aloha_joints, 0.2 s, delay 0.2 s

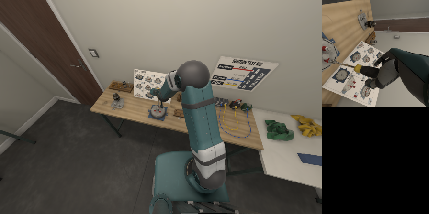R joints -22 36 115 -27 -60, 637 208 268, 65 -30 -70, 42 91 0, 35, tips 15 13 124, 15 81 125, 6 44 75. Torso joints 833. Base. Head 1 54. Camera 13 174 925, 59 1 -81, 2 -100 0
[-0.381, 0.636, 2.003, -0.479, -1.043, 0.36, 0.015, 0.013, 0.124, 0.015, 0.081, 0.125, 0.006, 0.044, 0.075, 0.833, 0.000, 0.000, 0.000, 0.017, 0.943]

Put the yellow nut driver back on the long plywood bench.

[-0.381, 0.636, 2.002, -0.477, -1.042, 0.26, 0.015, 0.019, 0.124, 0.015, 0.074, 0.125, 0.006, 0.044, 0.075, 0.833, 0.000, 0.000, 0.000, 0.015, 0.941]
